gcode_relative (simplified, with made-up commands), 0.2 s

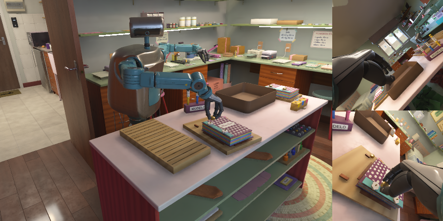R 585 -319 921, 0 0 -100, 69 72 0, 16, tips 15 30 124, 21 61 126, 4 62 125. L 387 515 1038, 45 -50 -74, -49 56 -67, 14, tips 15 -32 124, 21 -61 126, 4 -61 125. Base. Camera 735 -1372 1385, -32 87 -38, 94 34 -3

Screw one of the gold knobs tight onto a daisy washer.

T1 G91 G1 X-3.6 Y3.4 Z-3.1 A0.0 B0.0 C0.0 S1.1
T2 G91 G1 X0.0 Y0.0 Z0.0 A0.0 B0.0 C0.0 S13.9
